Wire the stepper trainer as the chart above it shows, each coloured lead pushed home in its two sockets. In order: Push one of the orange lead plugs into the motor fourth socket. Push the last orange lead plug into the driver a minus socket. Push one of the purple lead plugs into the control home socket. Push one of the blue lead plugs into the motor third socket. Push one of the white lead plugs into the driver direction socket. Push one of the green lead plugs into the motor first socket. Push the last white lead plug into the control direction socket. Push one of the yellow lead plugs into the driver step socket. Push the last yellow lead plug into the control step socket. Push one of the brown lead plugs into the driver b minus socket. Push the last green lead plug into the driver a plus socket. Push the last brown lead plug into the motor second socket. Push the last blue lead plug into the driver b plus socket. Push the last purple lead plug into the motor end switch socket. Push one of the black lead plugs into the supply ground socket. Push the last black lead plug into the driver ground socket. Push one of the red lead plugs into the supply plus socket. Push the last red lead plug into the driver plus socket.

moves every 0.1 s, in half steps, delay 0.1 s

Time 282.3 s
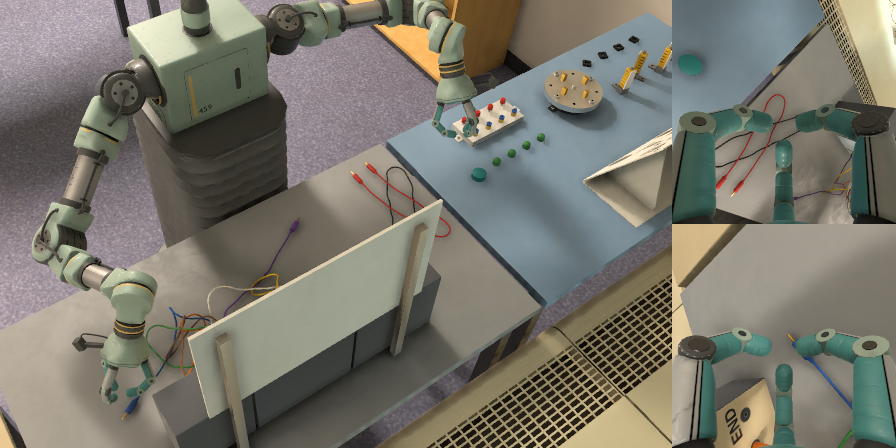C552 R399848407480582446528558577027t500478633i518511633m482511632e358819482 L587803559525583450537444426026t500521633i518490633m482489633e559778654

hold
hold
hold
hold
hold
R507506497500504500500
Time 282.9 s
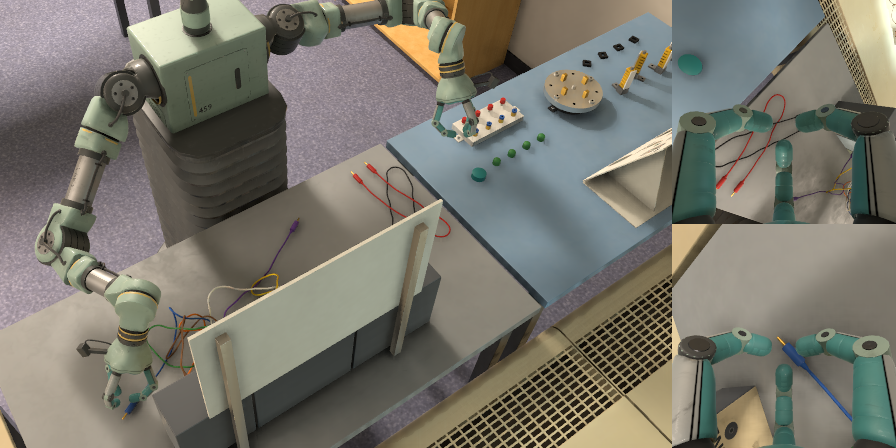C552 R399853407479582447529557576027t500478633i518511633m482511632e359820483 L587803559525583450537444426026t500521633i518490633m482489633e559778654

R516516494498508499500
R519528494498512499500
R513532495500510500500
R507530497500508500500
R500522500
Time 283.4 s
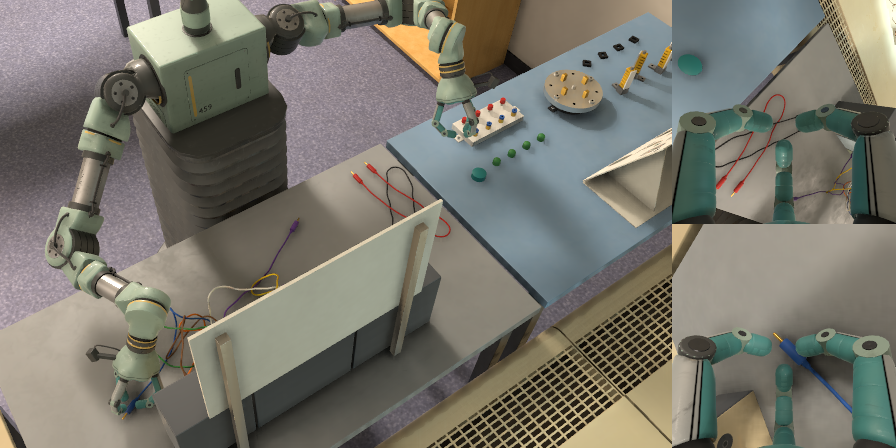C552 R402858406476582448534557574027t500478633i518511633m482511632e364822483 L587803559525583450537444426026t500521633i518490633m482489633e559778654

R499512502
hold
hold
hold
Rt500504500i497499500m503498500
Rt500505500i496498500m504498500
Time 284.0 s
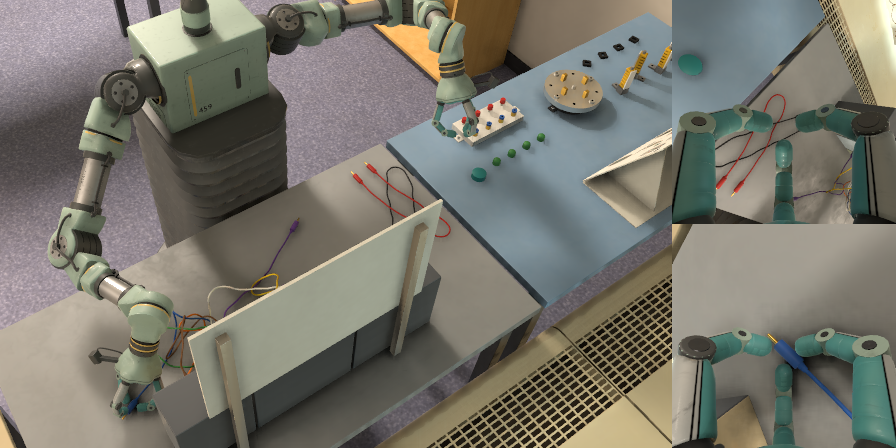C552 R402860406475582448535557574026t500478633i518510632m482510632e365823483 L587803560525583450537444426026t500521633i518490633m482489633e559778654

Rm504498500
Rt500504500i496498500m504498500
Rt500504500i496498500m504498500
Rt500504500i496498500m504498500
Rt500504500i498500500m502499500
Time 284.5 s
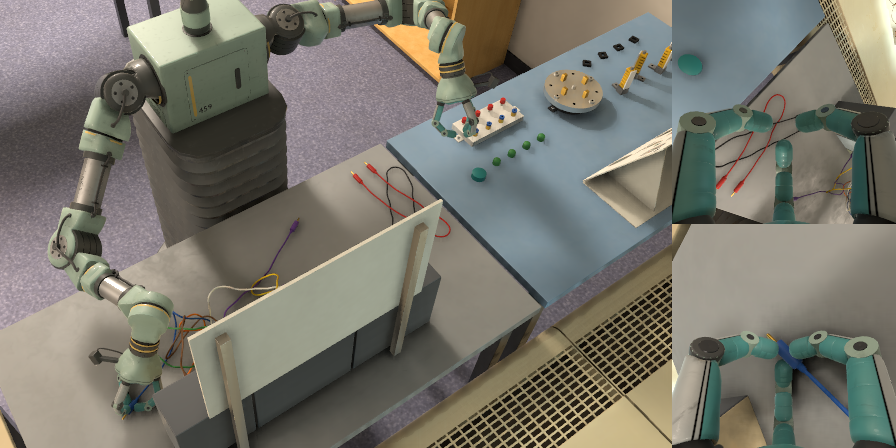C552 R402861406476582448535557574012t500486633i513507633m487507633e365823483 L587803559525583450537444426026t500521633i518490633m482489633e559778654

Rt500501499i498500499m502499499
Rt500502498i495498496m505498496
hold
Rm506498496
Ri494497496
Rt500502499i493497495m507498495
Ri492497495m508498495
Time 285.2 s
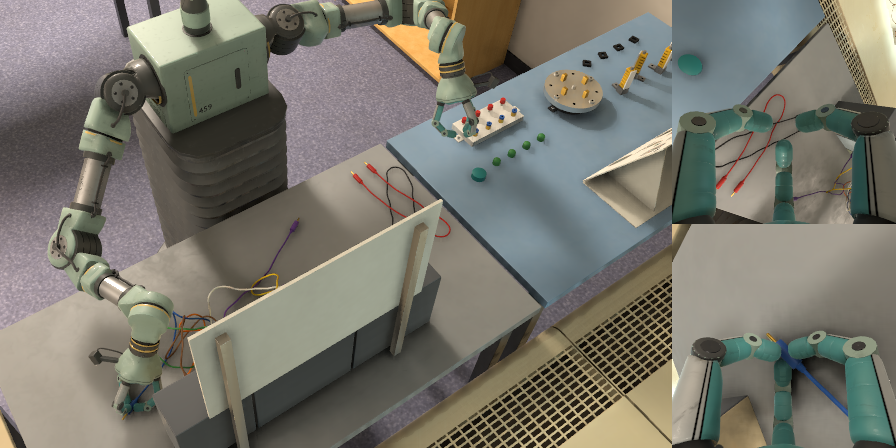C552 R402861406476582448535557574010t500488631i513506632m487506632e365823483 L587803559525583450537444426026t500521633i518490633m482489633e559778654

Rt500502499i491497494m509497494
R499492502t500502499i490497494m510497494
R499486502i490496493
R497476501m510497493
R497472501t500501500
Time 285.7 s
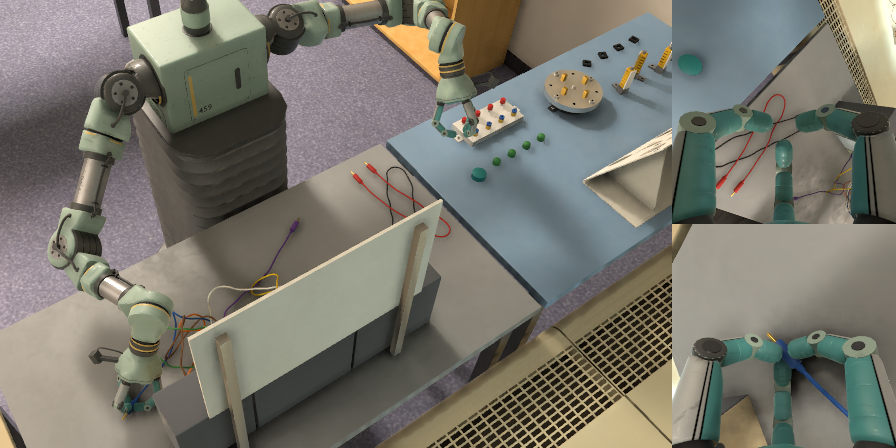C552 R403860406476582448535557574009t500489630i513506632m488505632e365823483 L587803559525583450537444426026t500521633i518490633m482489633e559778654

R497478501i489497493m511498493
Rt500501501
Ri489498493
hold
hold
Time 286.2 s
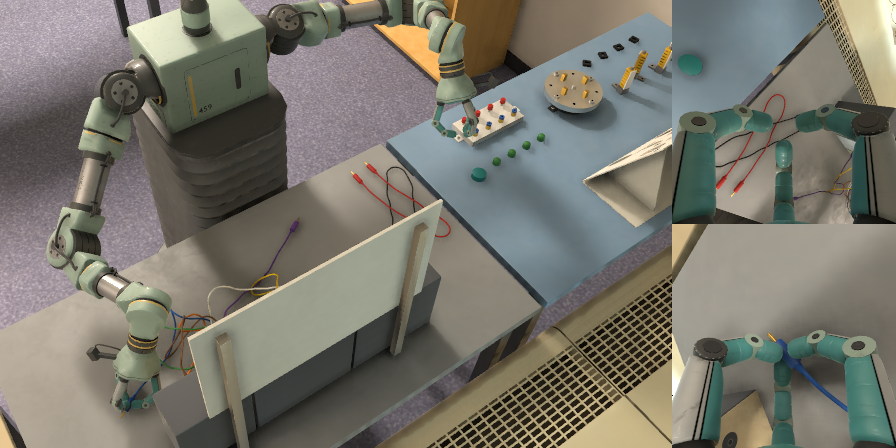C552 R402857406476582448535557574009t500490630i513505632m488505632e365822482 L587803559525583450537444426026t500521633i518490633m482489633e559778654

R497484505
R493470510500498500500
R484464530500488500500t500500501e469500510
R471470553500478500500
R460480572500470500500i488498492m512498492
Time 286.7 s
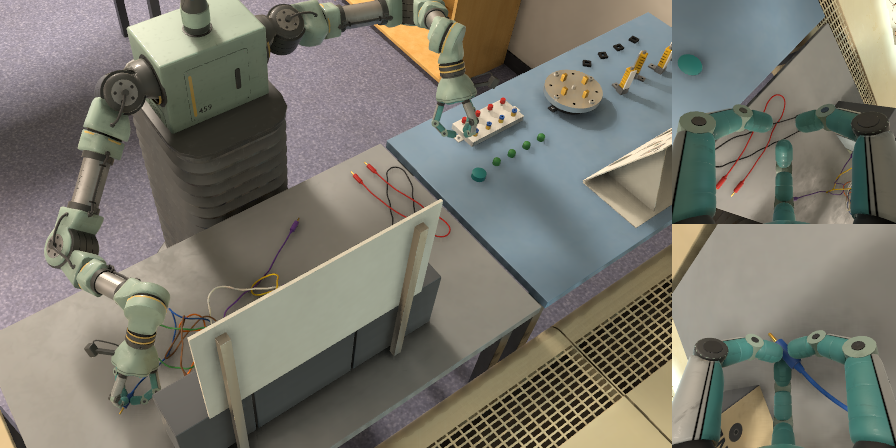C552 R401852409478582447532558575009t500490631i513506632m488505632e359822484 L587803559525583450537444426026t500521633i518490633m482489633e559778654

R454488580500466500500
R455498583500462500500t500499501m511499493
R457508580500462500500
R470524562502466501500e417476547
R480538540503474499500m512499492e447492539
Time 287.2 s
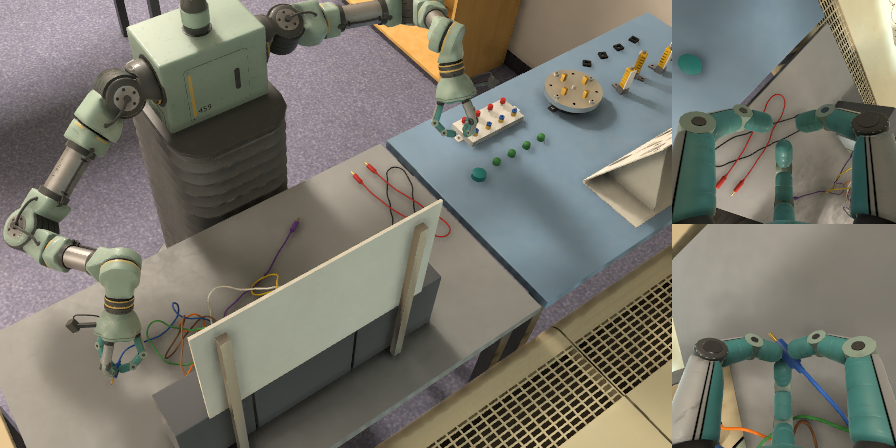C552 R392852426493581442511558581009t500489631i513506632m488506632e334816494 L587803559525583450537444426026t500521633i518490633m482489633e559778654

R491544520
R494536508500494500500i491498494m509498494
R498522503i497500498m503500498
Rt500499500i501500500m499500500
Rt500498500i502501500m498501500
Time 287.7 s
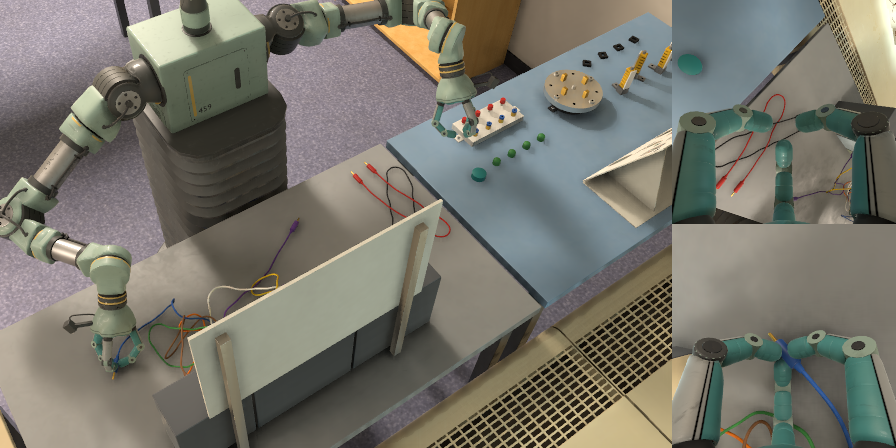C552 R391859429498582442503558582010t500489631i513506632m488506632e331817498 L587803559525583450537444426026t500521633i518490633m482489633e559778654

Rt500496500i503502500m497502500
Rt500494500i505503500m495503500
Rt500490501i507505500m493505500
Rt500491501
hold
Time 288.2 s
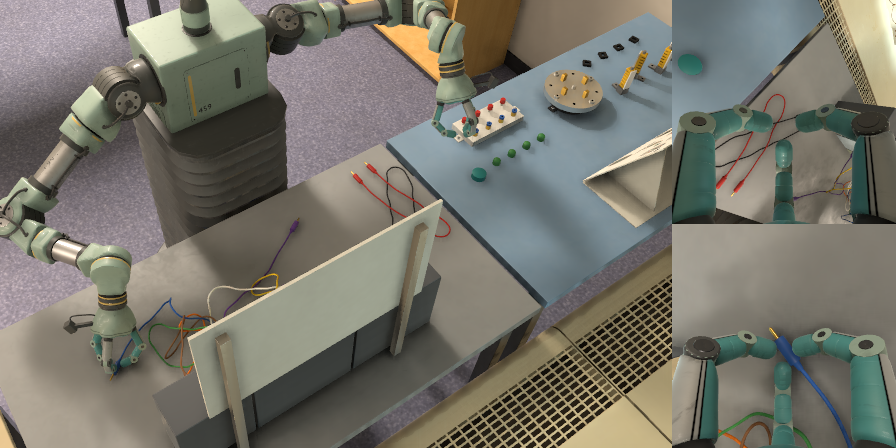C552 R391860429498582442503558582023t500481632i518509632m482509632e331817498 L587803559525583450537444426026t500521633i518490633m482489633e559778654

Ri501502500m498502500
hold
hold
hold
hold
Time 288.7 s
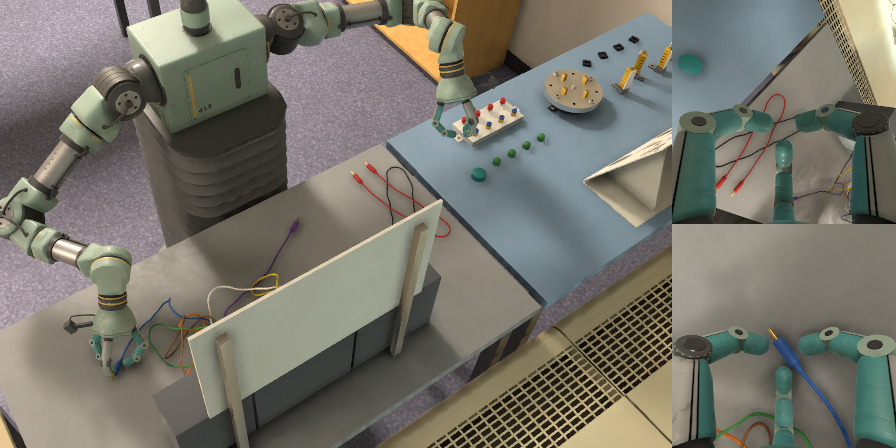C552 R391860429498582442503558582033t500475633i521512632m479512632e331817498 L587803559525583450537444426026t500521633i518490633m482489633e559778654

R499494502t500503500i498499500m503499500
R499478502t500503499i498499499m502499499
R499458502t500502500i498499500m502499500
R497446501t500502499i498499499m502499499
R497446501t500500501i499500501m501499501
R499462502t500501499i498499499m503498499
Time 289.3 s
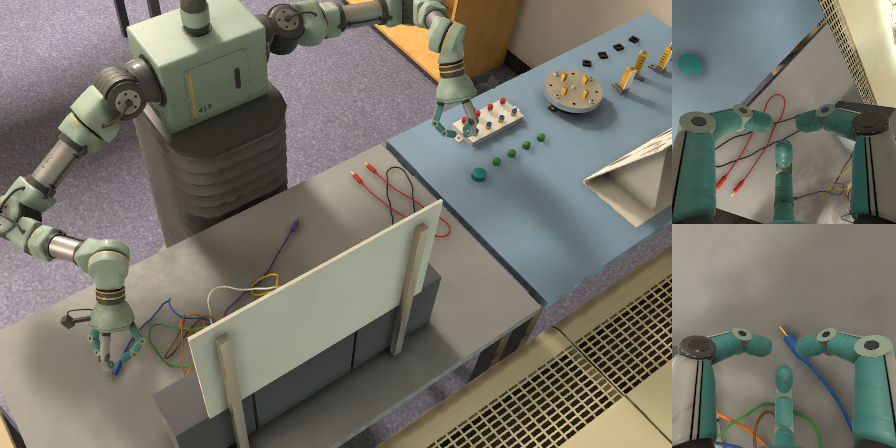C552 R391852429498582442503558582027t500479632i518511632m481511632e330813496 L587803559525583450537444426026t500521633i518490633m482489633e559778654

R499480502t500499501i501500501m499500501
Ri500500501m500500501
Rt500500501m499501501
hold
R496498502500502500500
R493504503500514500500
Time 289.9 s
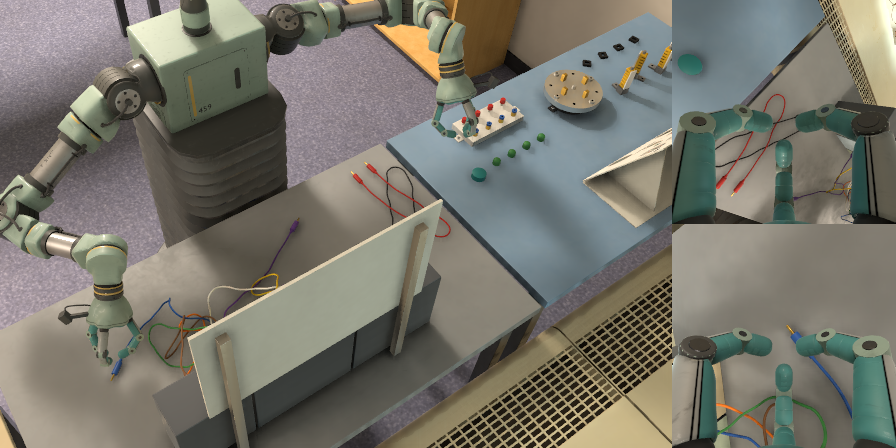C552 R391849429498582442504558582026t500479633i518511633m481511633e330812495 L587803559525583450537444426026t500521633i518490633m482489633e559778654

R488510506500526500500
R485516507500532500500
R483516507500528500500
R487512505
R492504504500508500500
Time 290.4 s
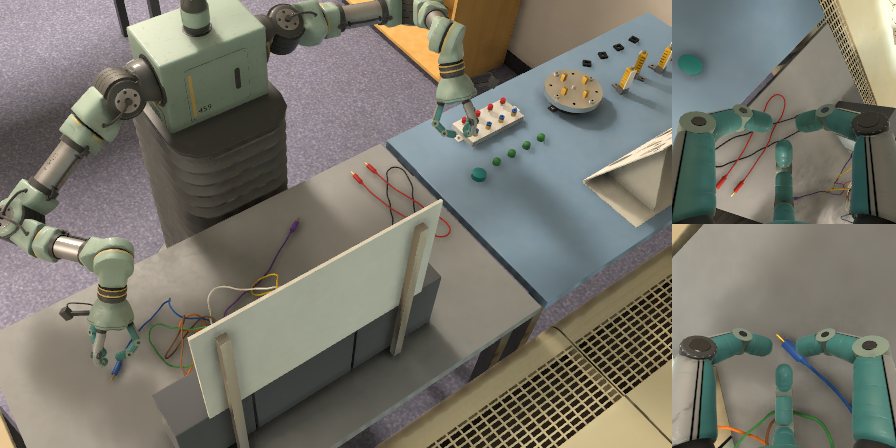C552 R388852430487582444518558580026t500479633i518511633m481511633e333815495 L587803559525583450537444426026t500521633i518490633m482489633e559778654

hold
hold
R499498502
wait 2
R508506496500498500500
R517516490
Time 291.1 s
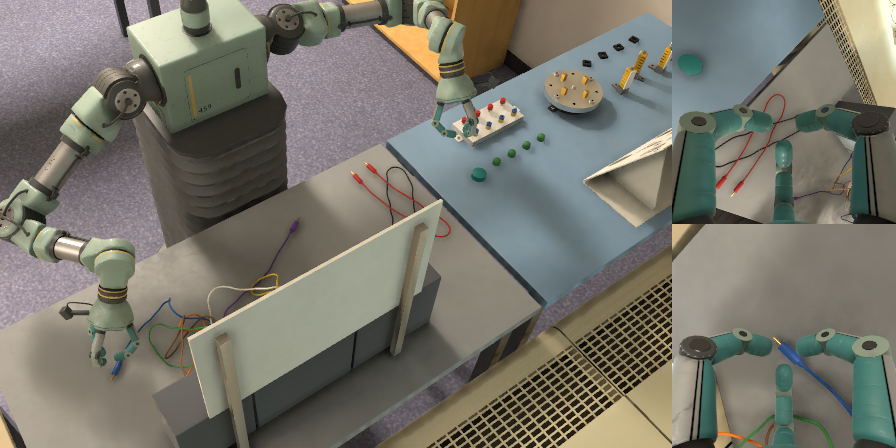C552 R387853430486582444520558579026t500479633i518511633m481511633e333815495 L587803559525583450537444426026t500521633i518490633m482489633e559778654

R520528489501496498500e529534500
R514534490e524532504
R508532496
R503524499
hold
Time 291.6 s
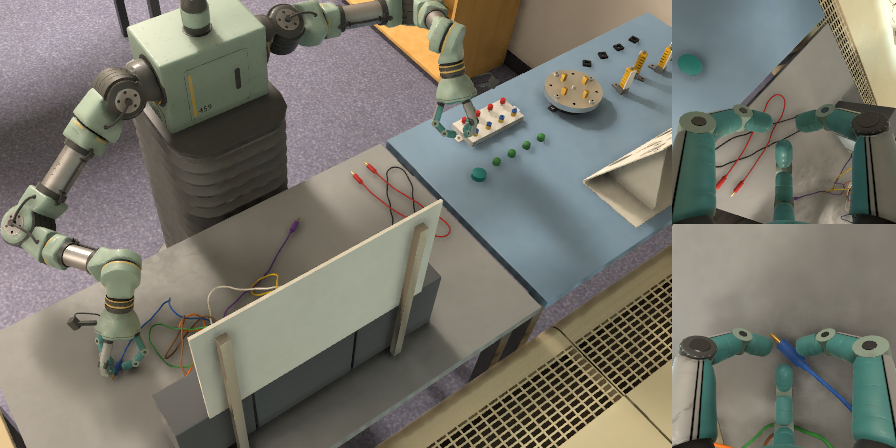C552 R391860428488582444518557580026t500479633i518511633m481511633e337821495 L587803559525583450537444426026t500521633i518490633m482489633e559778654

R499504502
hold
R497502501
Rt500505500i496499500m504498500
Ri496498500
Rt500505500i496498500m504498500
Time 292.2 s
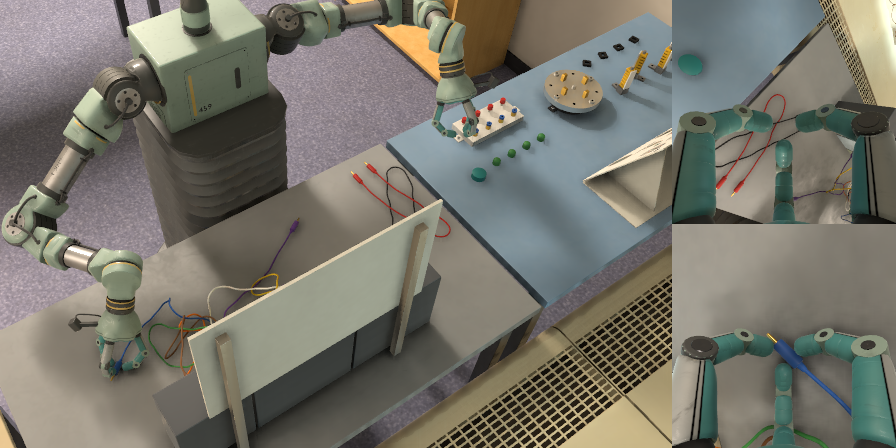C552 R391861428488582444518557580020t500483633i516509632m484509633e337821496 L587803560525583450537444426026t500521633i518490633m482489633e559778654

Rt500504500i496498500m505498500
Rt500504500i496498500
Rt500504500i495498500m504498500
Rt500500499i499500499m501499499
Rt500503497i495498496m505498496
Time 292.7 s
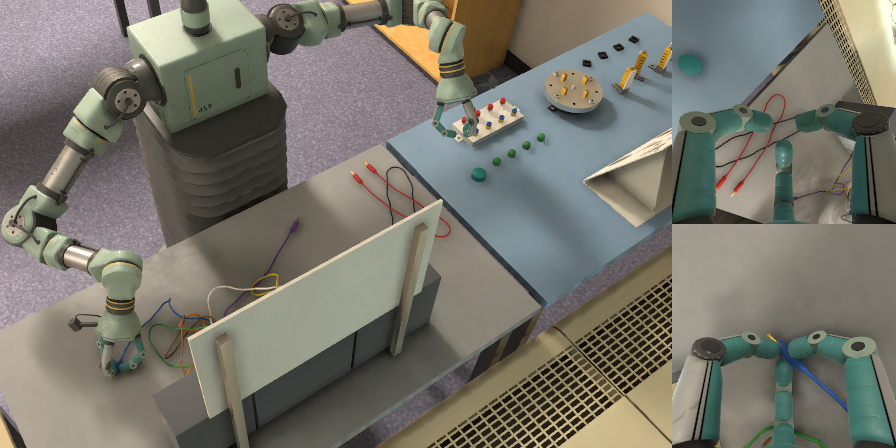C552 R391860428488582444518557580012t500486633i513506633m487506633e337821496 L587803559525583450537444426026t500521633i518490633m482489633e559778654

hold
hold
Rm506498497
R499494502i493498496m507498496
R499486502i493498495
R497478501t500502500i492497495m508497495
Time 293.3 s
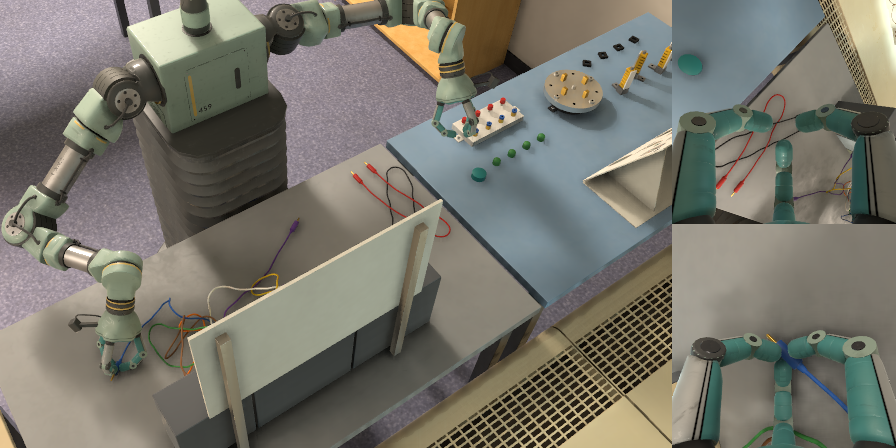C552 R391861428488582444518557580010t500488630i513506632m488506632e337821496 L587803559525583450537444426026t500521633i518490633m482489633e559778654

R497472501i491497494m509497494
R499478502i490497493m510497493
hold
hold
hold
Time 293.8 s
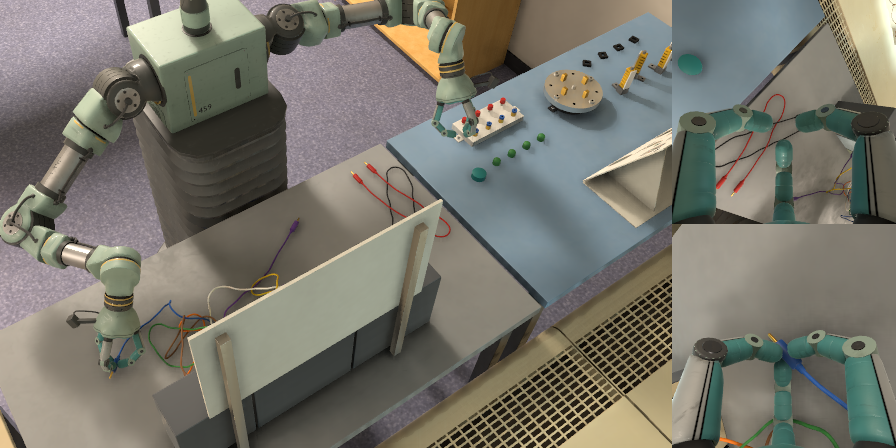C552 R391857428488582444518557580009t500489630i513505632m488506632e337819495 L587803559525583450537444426026t500521633i518490633m482489633e559778654

Ri489498493
hold
hold
Rm511498493
hold
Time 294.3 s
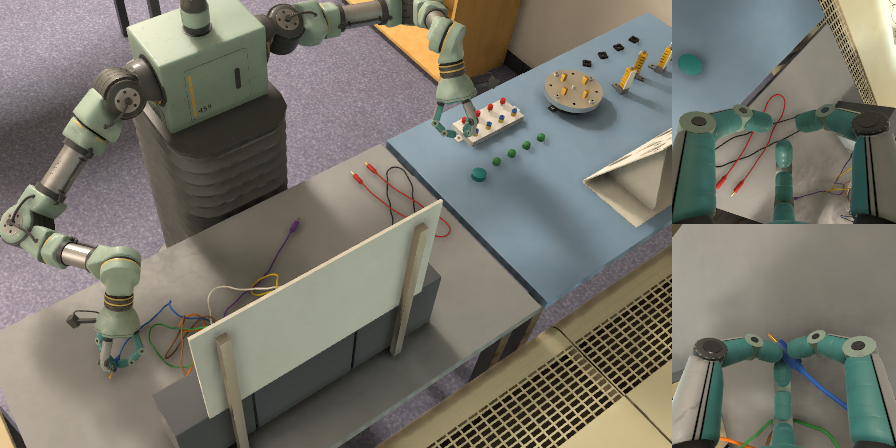C552 R391857428488582444518557580009t500489630i513505632m488505632e337819494 L587803559525583450537444426026t500521633i518490633m482489633e559778654

hold
R501474503499496502500t500502500i487497491m513497491
R505448503498492503500i486497491
R523420501496482509500i486497490
R544406503495472514500m514497490
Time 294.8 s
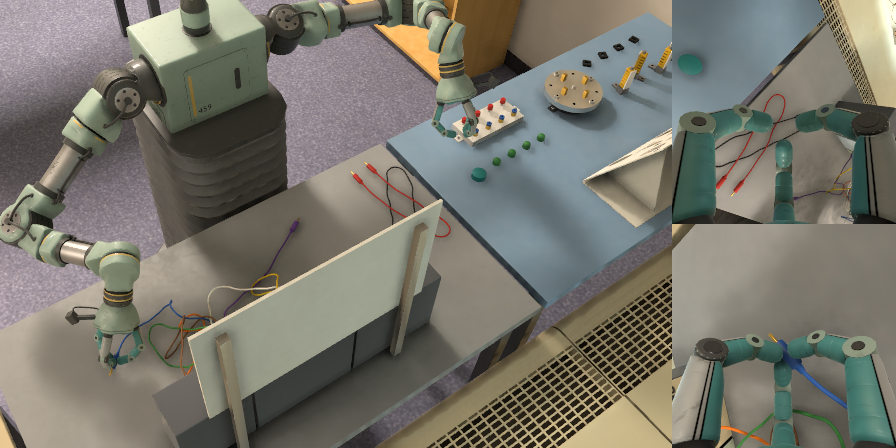C552 R392851428488582443515558580009t500490631i513505632m488506632e337818493 L587803559525583450537444426026t500521633i518490633m482489633e559778654

R567400505493464517500e552484456
R581400505491460516500i485497490e563490454
R596414513490460518500t500501500
R605428521490460518500
R615452531490460518500
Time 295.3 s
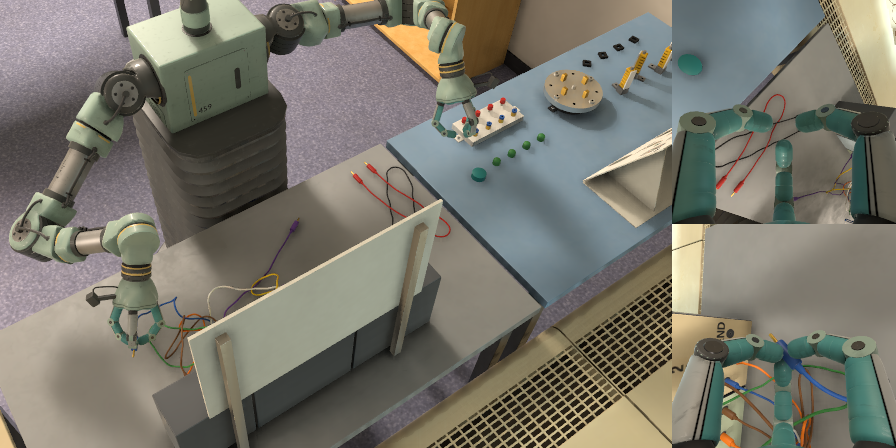C552 R411830430496576435482563576009t500490631i513505632m488506632e351813482 L587803559525583450537444426026t500521633i518490633m482489633e559778654

R619472539489458516500e597516472
R620490544489458516500e599530483
R622500545487458515500t500500501e599536493
R623506536487460515500i485498490e598536499
R621512522485460514500
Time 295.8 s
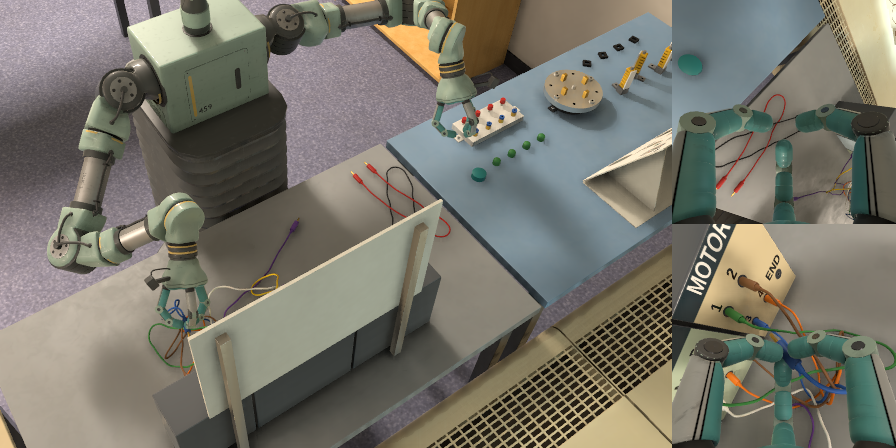C552 R436827438507571430454565561009t500490631i513505632m488506632e368817478 L587803559525583450537444426026t500521633i518490633m482489633e559778654

R602518490488464514500i485498489m514498490
R579520460490470510500
R552514446494482505500
R534508451t500506496i487494492m513494492
R519502469
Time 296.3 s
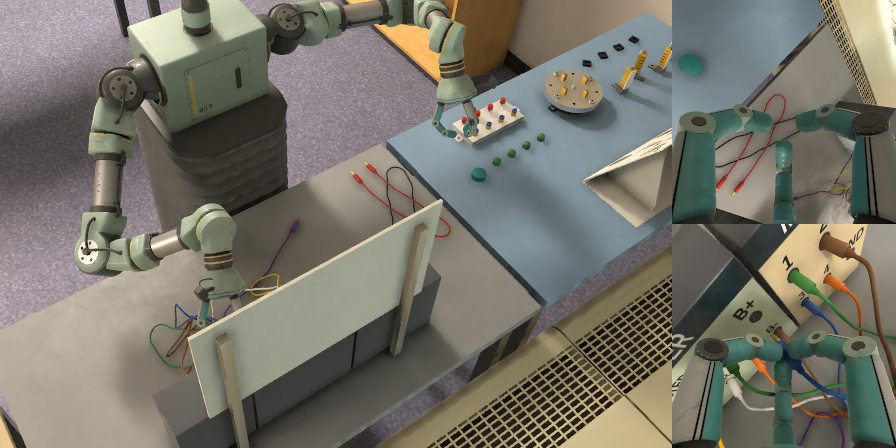C552 R456831433516567427436563544009t500490631i513506632m488506632e382819478 L587803559525583450537444426026t500521633i518490633m482489633e559778654

hold
Rt500505497i486494491
R496496499498498499500
Rt500503499
Ri487495491
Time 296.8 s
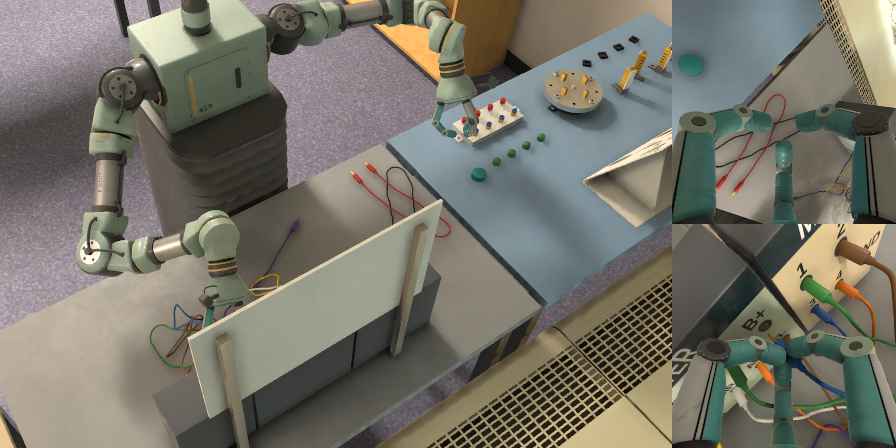C552 R458831430517566427436564543006t500493628i513505634m488506633e383818477 L587803560525583450537444426026t500521633i518490633m482489633e559777654

Rm512494491
Rt500502500i488495492m512495492
Ri488496492
R496498502m511495492
hold
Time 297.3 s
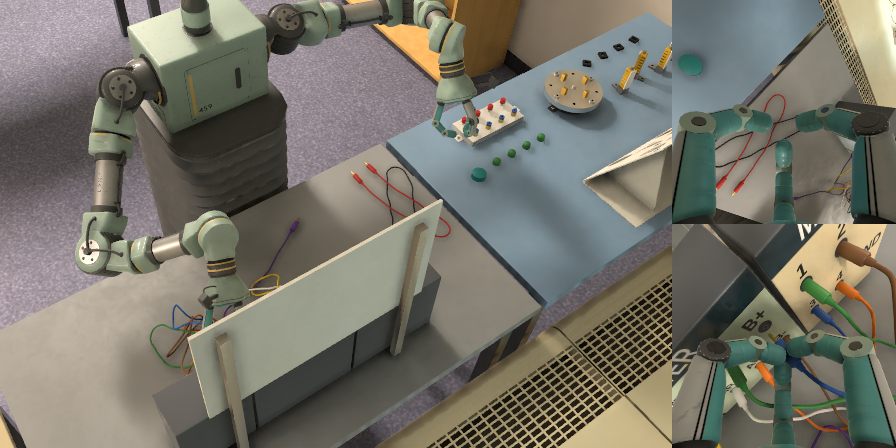C552 R458831430518566427436564543006t500493629i513505634m488505634e383818477 L587803559525583450537444426026t500521633i518490633m482489633e559778654

Ri489496493m511495493
Rt500501500m510496493
hold
Ri490497493
Rt500501501m510496494
R497498498i490497494m509496494
R497496493
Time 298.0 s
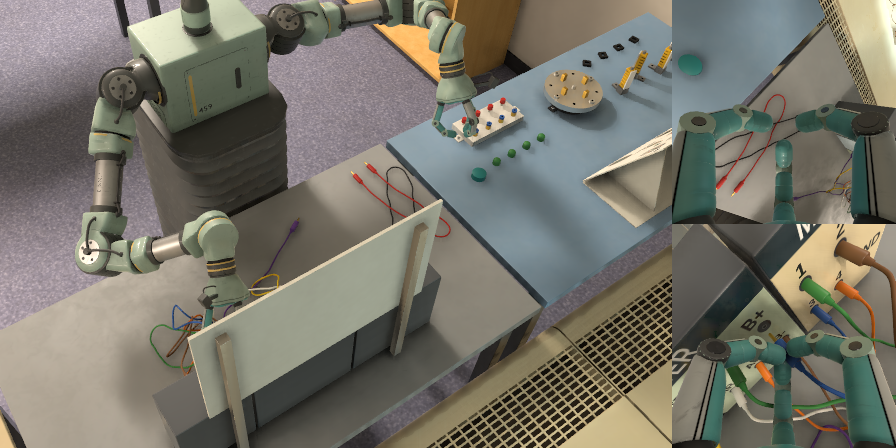C552 R458831430518566427436564543006t500493629i512505634m488505634e382818477 L587803559525583450537444426026t500521633i518490633m482489633e559778654

R498494492
R501494491i491497494m509497494
R502494494t500500501i492498495m508497495
R503496495m508498495
R502498494498502499500
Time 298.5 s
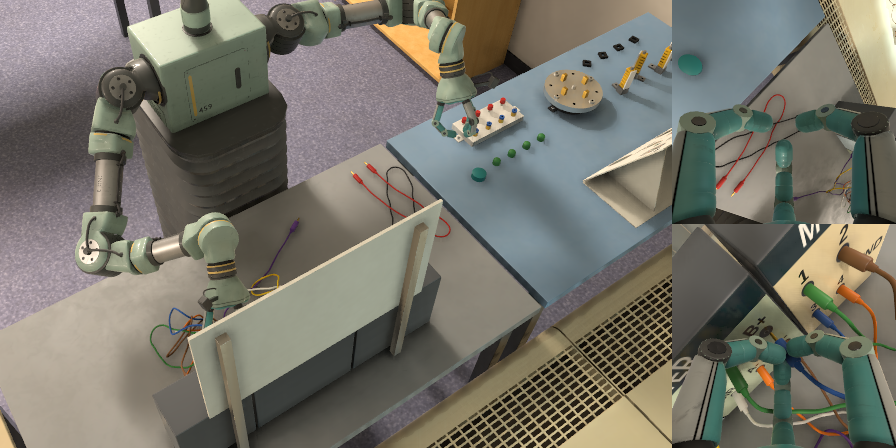C552 R459831428518566427436564543006t500493630i512505634m488505634e383817477 L587803559525583450537444426026t500521633i518490633m482489633e559778654

R502498494497502498500i493498496m507498496
R501498496t500499501
hold
Ri493499496m506498496
R499498497
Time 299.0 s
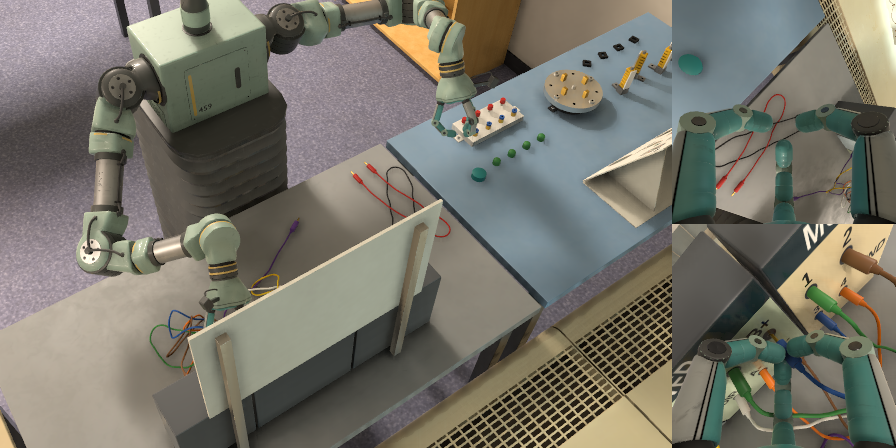C552 R459831427518565426437565542007t500492631i513505634m488505634e384817477 L587803560525583450537444426026t500521633i518490633m482489633e559778654

Ri494499497m506498497
hold
R497496501i493498496m507497496
R494496505502500501500
R492496509t500498501i496500498m504499498
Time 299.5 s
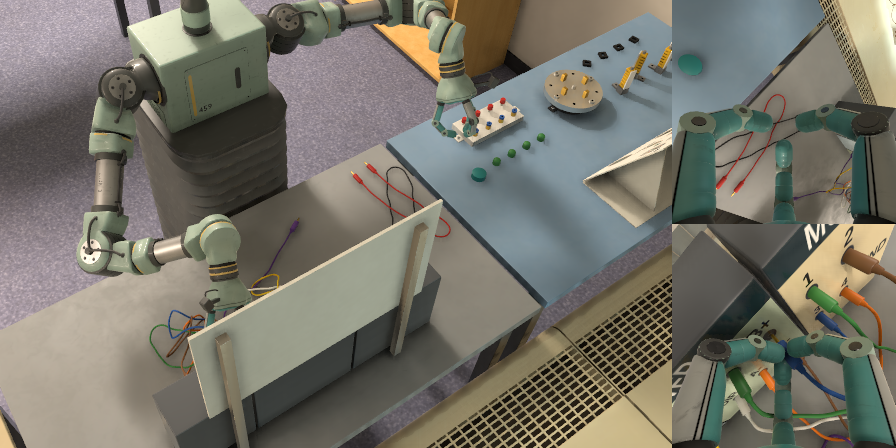C552 R460831427518565426437565542007t500492631i512505634m488506634e384817477 L587803560525583450537444426026t500521633i518490633m482489633e559778654

R497498501500500500500t500498502i495500498m505500498
Ri494500498
Ri494500497m506500497
Ri493500497m507499497
Ri492500496
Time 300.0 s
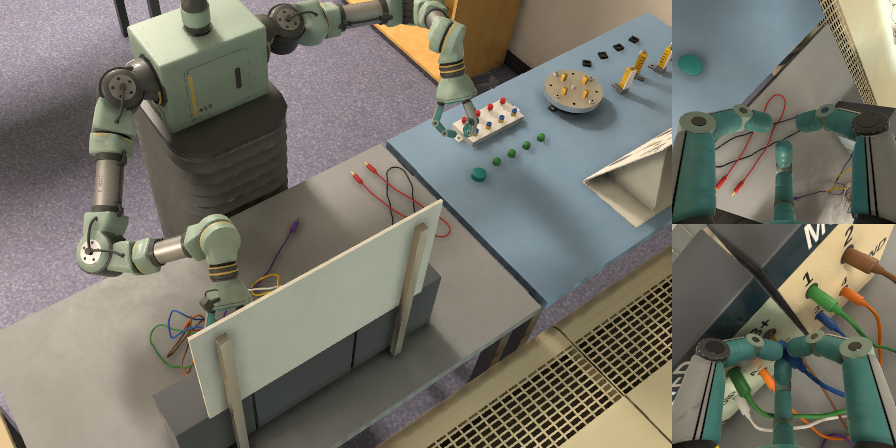C552 R459831427518565426437565542009t500490633i512505634m488506634e384817477 L587803560525583450537444426026t500521633i518490633m482489633e559778654

Rm508499496
R496498502i491500495m509498495
R494498505i490500495
Rm510498494
R497498501i489500494m511498494
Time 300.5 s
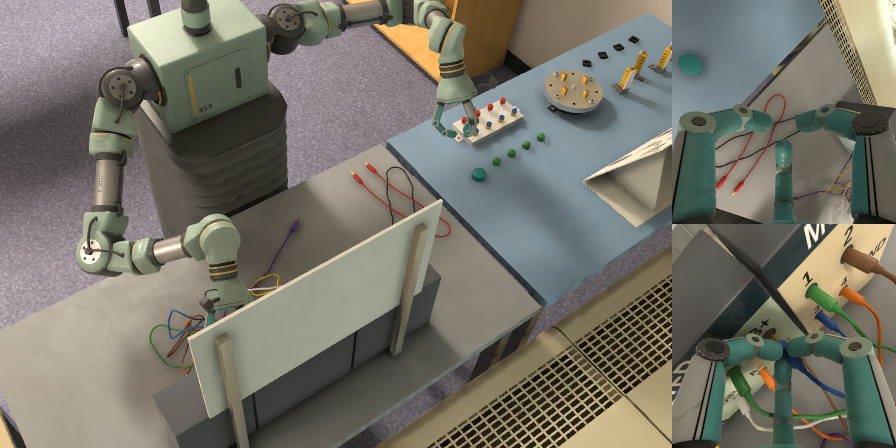C552 R459831427518565426437565542009t500490633i512505634m488506635e383817477 L587803559525583450537444426026t500521633i518490633m482489633e559778654

R499498497m511498493
R502498497i488499493m512498493
R502496497498500499500i487499493
R502496497497500498500i487499492m513497492
Ri486499492
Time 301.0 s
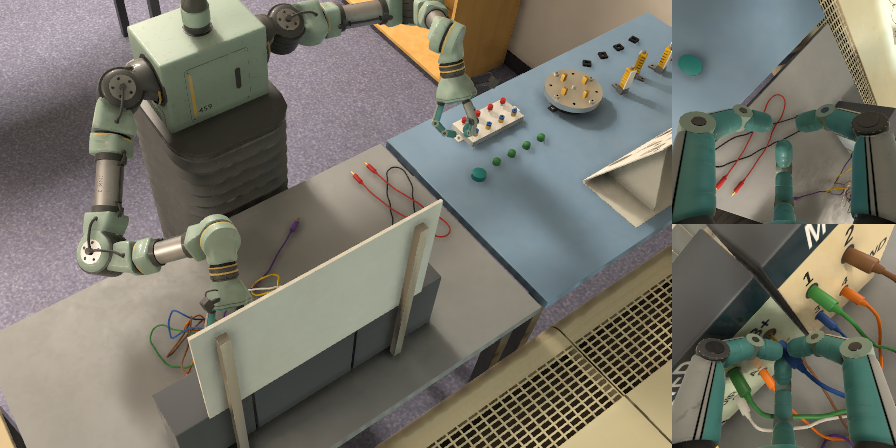C552 R460831427518565426437565542009t500490633i512505634m488506634e384817477 L587803559525583450537444426026t500521633i518490633m482489633e559778654

R498498499t500500499i486499491m514497491
Ri485499491m515497491
Rm515497490
Ri484499490m516497489
hold
